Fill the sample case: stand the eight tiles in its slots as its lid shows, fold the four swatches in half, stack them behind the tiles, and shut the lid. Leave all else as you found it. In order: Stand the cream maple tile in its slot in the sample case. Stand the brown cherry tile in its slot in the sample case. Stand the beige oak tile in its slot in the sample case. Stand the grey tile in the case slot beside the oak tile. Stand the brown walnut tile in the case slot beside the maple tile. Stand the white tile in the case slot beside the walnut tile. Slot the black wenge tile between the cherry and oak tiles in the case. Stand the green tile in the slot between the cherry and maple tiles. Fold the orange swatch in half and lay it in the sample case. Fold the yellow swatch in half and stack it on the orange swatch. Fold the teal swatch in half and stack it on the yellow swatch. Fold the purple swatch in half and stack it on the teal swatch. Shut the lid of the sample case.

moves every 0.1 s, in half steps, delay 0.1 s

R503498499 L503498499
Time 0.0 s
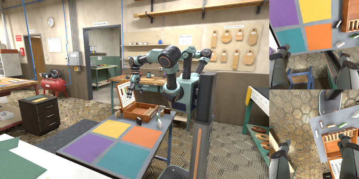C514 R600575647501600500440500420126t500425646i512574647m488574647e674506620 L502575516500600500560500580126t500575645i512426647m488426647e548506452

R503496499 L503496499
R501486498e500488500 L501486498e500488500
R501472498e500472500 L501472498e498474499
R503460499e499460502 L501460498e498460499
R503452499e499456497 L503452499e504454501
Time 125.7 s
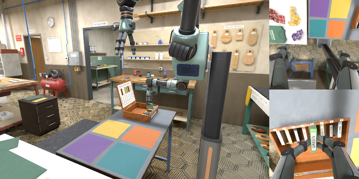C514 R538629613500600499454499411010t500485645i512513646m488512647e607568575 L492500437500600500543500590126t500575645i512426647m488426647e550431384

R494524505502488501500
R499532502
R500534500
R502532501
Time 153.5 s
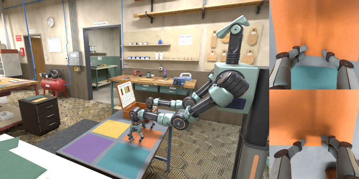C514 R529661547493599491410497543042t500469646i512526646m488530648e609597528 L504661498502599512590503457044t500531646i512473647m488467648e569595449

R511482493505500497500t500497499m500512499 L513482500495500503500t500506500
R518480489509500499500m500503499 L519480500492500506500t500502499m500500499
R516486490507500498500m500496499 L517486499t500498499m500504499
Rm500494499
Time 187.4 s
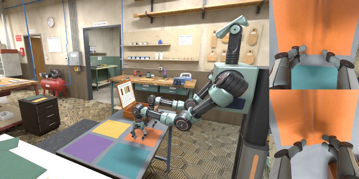C514 R533656547494599492410498543041t500470645i512529647m488528647e612600526 L509656499503599510590502457042t500530645i512471646m488471646e575598451

R502502501 L503502499
R503506499 L503506499
R503510499503500499500 L503510499499500502500
R503512499 L503512499
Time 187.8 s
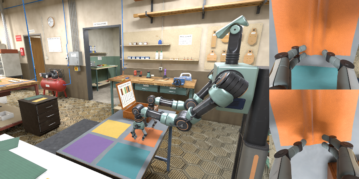C514 R533657547494600492410498543041t500470645i512529647m488528647e612600526 L509657499503599510590502457042t500530645i512471646m488471646e575598451

R503512499 L503512499497500501500
R503512499 L501512498
R503512499502500501500 L502510501
R503512499 L502510501
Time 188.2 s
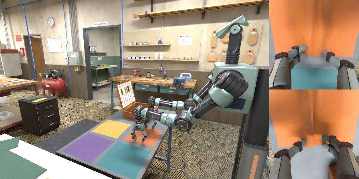C514 R533660547495600493410498543041t500470645i512529647m488528647e612600526 L509660499502600509590502457042t500530645i512471646m488471646e575598451

R501508498 L503508499
R500506500501500498500 L503508499499500502500
R503508499 L501508498
R503510499 L501512498498500499500
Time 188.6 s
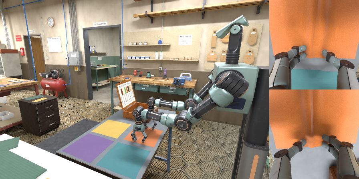C514 R533661547495600494410498543042t500470645i512529647m488528646e611599526 L509661499501600509590503457042t500530645i512471646m488471646e575597451

Rm500501500
Lt500500501
Rm500501501
R502510501500500500500 Lm500499501
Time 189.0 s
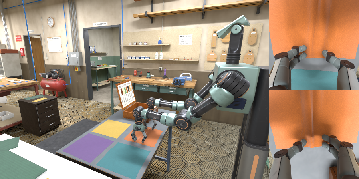C514 R533661547495600494410498543042t500470645i512529647m488528646e611599526 L509661500502600508590502457042t500530645i512471646m488472646e574597451

hold
Rt500500501
Rt500503501i500496500m500497501 Lt500496500i500504500m500503500
Rt500511501i500488500m500489501 Lt500488500i500511500m500512500
R503512499t500512500i500488500m500488500 Li500511500
Rt500514500i500488500m500494500 Lt500487500i500512500m500512500
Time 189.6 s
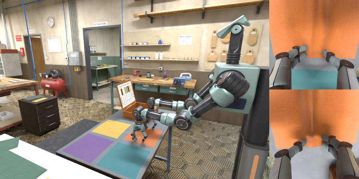C514 R533661548495600494410498543036t500472647i512523647m488527648e611599526 L509661499502600508590502457036t500529646i512477646m488474647e574596451

Rt500508499i500494500m500500499 Lt500486499i500505500m500512499
Rt500507499i500495500 Lt500487499i500505500m500506500
R503514499t500506498i500497499m500493498 Lt500491499i500505500m500505500
Rt500514494i500491496m500485496 Lt500491498
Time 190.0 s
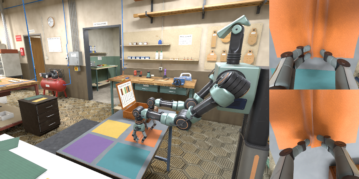C514 R533661547495600495410498543023t500481646i512514647m488528647e611599526 L510661499503600508590501457021t500522647i512483647m488486647e574596451

Rt500522490i500486493m500478494 Lt500492497i500504499m500504499
Rt500521490i500486494m500478494 Lt500482493i500510496m500510496
Ri500490496m500482495 Lt500474489i500516493m500515493
Rt500511495i500489496m500488497 Lt500477489i500516493m500515493
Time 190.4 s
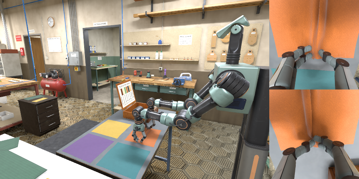C514 R533662548494600495410497543000t500495640i512507643m488513643e611600526 L509661500502600508590502457005t500512643i512489645m488492645e574597451

Lt500487494i500511496
Ri500488495m500490497 Lt500491496i500507498m500509497
Rm500490497 Lt500493498i500506499m500508498
Rt500510496i500489496m500491498 Lt500495498i500504499m500506498
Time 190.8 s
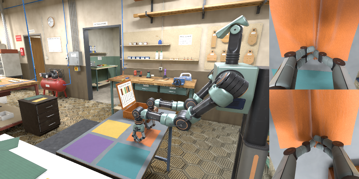C514 R533662548494600495410497543000t500495641i512507644m488511643e612600526 L509662500501600508590502457000t500506641i512494644m488494644e574597451

Rt500509496i500490496m500493498 Lt500497499i500503499m500505499
Rt500507497i500491497m500495499 Lt500497499i500502499
Rt500507497 Lt500496499i500504499
R507504498t500506497i500492497m500495499 L506506495
R507502498t500506498 L506504495t500495498m500506498
R504502499m500495499 L505504497
R504500499 L505502497
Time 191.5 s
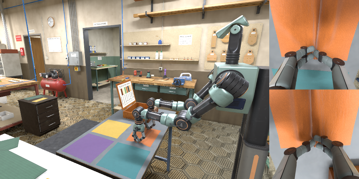C514 R533662548495600494410498543000t500495642i512507645m488511644e612600526 L509661500501600508590502457000t500506642i512494644m488494644e575597451

Ri500492497 L505500497
R504498499 L505500497
R504496499i500491497 L505498497
R503496499 Li500505498
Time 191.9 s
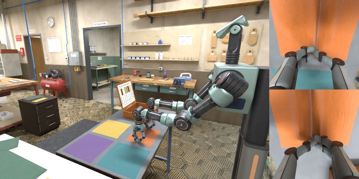C514 R533661548495600494410498543000t500495642i512507646m488509643e612600526 L509661499502600508590502457000t500506642i512494644m488494644e575597451

R503496499 Lt500494498m500507498
L503498499
Rt500507497
L503498499
Rm500497500 Li500506498
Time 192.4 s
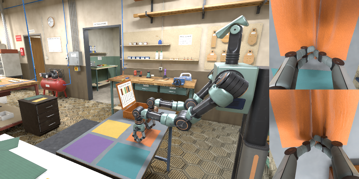C514 R533661547495600494410498543000t500495643i512507646m488508644e612600526 L509661499502600508590502457000t500506643i512494645m488494645e575597451

Lt500493497
Ri500491496 Lm500508497
R503496499i500490496 L503498499
R501488498m500497499 L501490496502500501500
R499480496499500502500 L497480495
R495474494499500504500 L495474494503500503500
R495474494499500504500t500508497 L495474494
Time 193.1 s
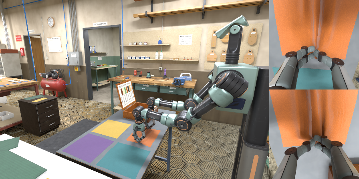C514 R533659547494600494410498543000t500495643i512507646m488508644e612600525 L509659499502600509590502457000t500507643i512495645m488495645e575598451

R495474496499500504500 L495476494503500503500
R497476497499498504500 L494474494
R495476496499498504500i500489496m500496499 L495474494502500501500
R495476496499500504500t500508496 L495474496502500501500
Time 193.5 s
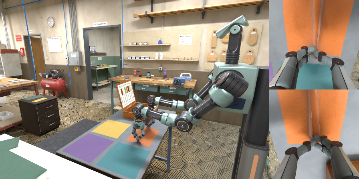C514 R532654546492599493409496542000t500495643i512507646m488508645e612600524 L508654498500599511590505457000t500507643i512495645m488495645e576598450

R495474496499500504500 L493474496504500501500
R495474496499500504500t500509496m500495498 L495476496
L497484497501500503500
R501494498 L501492498
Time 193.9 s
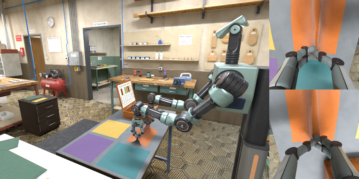C514 R530649546489599492410494542000t500495644i512507647m488508645e611599524 L506649498499599513590506457000t500506643i512495645m488495645e575598449

R503498499
Ri500488495
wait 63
R500486500499500502500 L500486500502500501500
R497474501499500504500 L497474501501500503500
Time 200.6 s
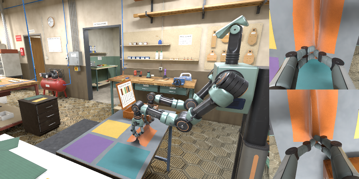C514 R530649546489599492410494542000t500495644i512507647m488508645e611599524 L506649498499599513590507457000t500507643i512495645m488495645e575598450

R495468503501500504500 L495468503501500503500
R497468503 L495468503501500503500
R495468503501500503500 L495468503501500503500
R495468503501500504500 L495468503501500503500
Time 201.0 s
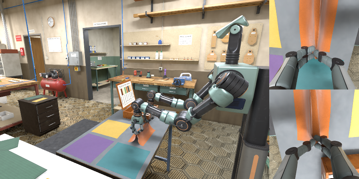C514 R529643546487599492410491542000t500495644i512507647m488508645e610599524 L505643498497599514590509458000t500507643i512495645m488495645e575597450

R495468503 L495470503501500503500
R495468503501500503500 L493468502501500504500
R492468504503500503500 L493468502503500505500
R494470505 L495468503
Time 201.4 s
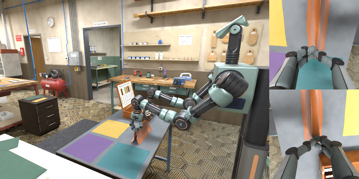C514 R527637547485599493410489542000t500495644i512507647m488508645e609597524 L503637499494599515590511458000t500507643i512495645m488495645e574596451

R495468503501500503500 L495470503501500503500
R495468503501500504500 L495468503501500503500
R493468502 L493468502501500503500
R493470502501500503500 L493468502501500503500
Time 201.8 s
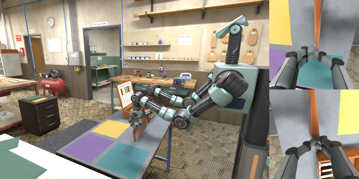C514 R525631548482598494410486542000t500495644i512507647m488508645e607596525 L501631500493598516590514458000t500507643i512495645m488495645e572595452

R492468504503500503500 L493468502501500504500
R494468505 L495470503
R495468503501500504500 L494468505501500503500
R495470503 L492468504503500503500
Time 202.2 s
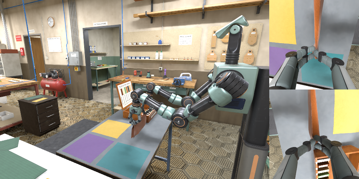C514 R524625549481598495411484542000t500495644i512507647m488508645e605594525 L500625501491598517589516458000t500507643i512495645m488495645e571593454

R492470504501500503500 L492470504
R492468504503500503500 L493470502501500504500
R493468502 L493468502501500504500
R493468502501500504500 L493468502
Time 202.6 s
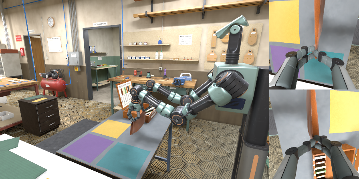C514 R522619550478598497411482542000t500495644i512507647m488508645e603592526 L498619502488598518589519458000t500507643i512495645m488495645e569591455

R492468504501500504500 L492468504501500503500
R494472505 L492470504501500503500
R497482501 L497480501501500503500
R500490500
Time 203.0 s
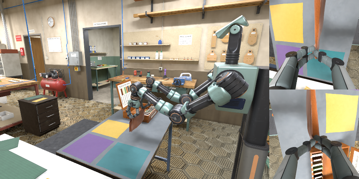C514 R520613551476597497411480542000t500495644i512507647m488508645e601590527 L496613503486597519589521458000t500507643i512495645m488495645e567588455

hold
hold
hold
hold
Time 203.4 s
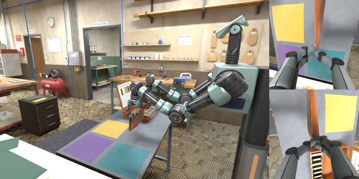C514 R520613551476597497411480542000t500495644i512507647m488508645e601590527 L496613502486597519589521458000t500507643i512495645m488495645e567589455

hold
hold
hold
hold
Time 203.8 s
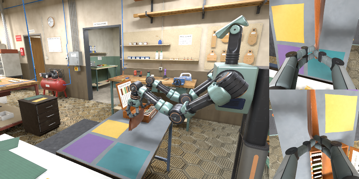C514 R520613551476597497411480542000t500495644i512507647m488508645e601590527 L496613502486597519589521458000t500507643i512495645m488495645e567589455

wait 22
B502496500
B506488500
B510478500
B514470500
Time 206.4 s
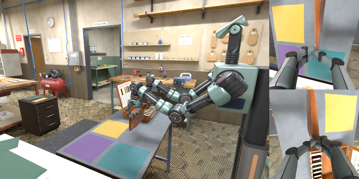C514 R520612553476597497411480542000t500495644i512507647m488508645e601590532 L495612504486597520589521459000t500507643i512495645m488495645e567589460

R503502511499500502500 B517462500
B521454500
R504498501 B524448501
B526443501
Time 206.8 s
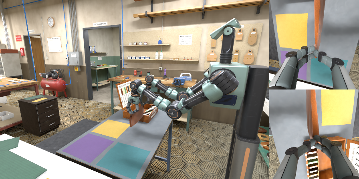C514 R520613572476597497412479542000t500495644i512507647m488508645e601590551 L496613524486597519589521458000t500507643i512495645m488495645e567589480

B528439501
B530436500
L503498503 B530435500
B531434500
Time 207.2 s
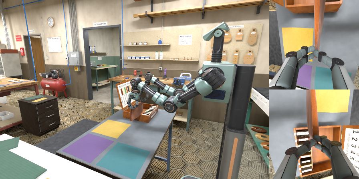C514 R519613600476597497411479541000t500495644i512507647m488508645e601590580 L495613551486597519589521459000t500507643i512495645m488495645e567589508

B530434501
B529437501
B528439500
B526444500
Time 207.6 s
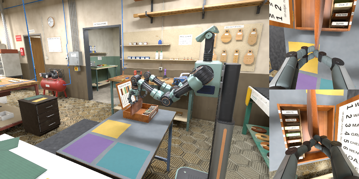C514 R519613629476597497411479541000t500495644i512507647m488508645e601590609 L495613581486597519589521459000t500507643i512495645m488495645e567589537

B522452500
B519457500
B516465500
B513473501
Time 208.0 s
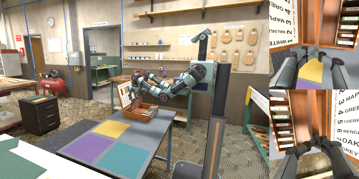C514 R519613651476597497411479541000t500495644i512507647m488508645e601590629 L495613603486597519589521459000t500507643i512495645m488495645e567589557

B509482500
B504491500
hold
hold
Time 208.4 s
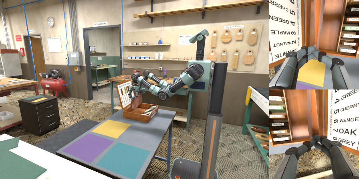C514 R519613658476597497411479541000t500495644i512507647m488508645e601590634 L495613610486597518589521459000t500507643i512495645m488495645e567589562

hold
hold
hold
hold
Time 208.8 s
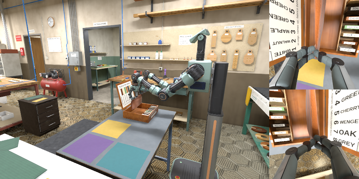C514 R519613657476597497411479541000t500495644i512507647m488508645e601590634 L495613609486597519589521459000t500507643i512495645m488495645e567589562

hold
hold
hold
hold
